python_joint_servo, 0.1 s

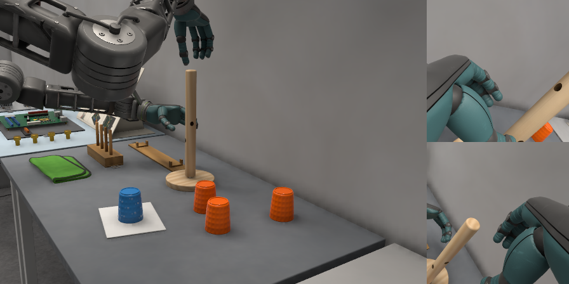R joints 55 43 -44 108 54 -73 18, 594 -147 1167, 15 5 -99, 85 51 15, 50, tips 15 14 124, 21 80 125, 4 80 125, -12 80 122. L joints 32 10 -30 56 106 -38 -13, 649 -9 955, -9 -95 -29, -99 11 -7, 51, tips 15 -14 124, 21 -80 126, 4 -79 125, -13 -80 122. Torso joints 454. Base. Camera 7 -1094 1262, 55 79 -27, 82 -56 2
right.servo_j([0.954, 0.743, -0.761, 1.891, 0.946, -1.274, 0.313])
right.gripper.move(0.050)
right.move_thumb(0.015, 0.014, 0.124)
right.move_index(0.021, 0.080, 0.125)
right.move_middle(0.004, 0.080, 0.125)
right.move_ring(-0.012, 0.080, 0.122)
left.servo_j([0.563, 0.177, -0.530, 0.981, 1.855, -0.671, -0.224])
left.gripper.move(0.051)
left.move_thumb(0.015, -0.014, 0.124)
left.move_index(0.021, -0.080, 0.126)
left.move_middle(0.004, -0.079, 0.125)
left.move_ring(-0.013, -0.080, 0.122)
torso.move(0.454)
base.move(0.000, 0.000, 0.000)

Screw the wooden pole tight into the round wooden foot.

right.servo_j([0.977, 0.719, -0.764, 1.812, 1.079, -1.246, 0.103])
right.gripper.move(0.051)
left.servo_j([0.621, 0.212, -0.626, 0.987, 1.735, -0.652, -0.163])
left.move_middle(0.004, -0.080, 0.125)
left.move_ring(-0.013, -0.081, 0.122)
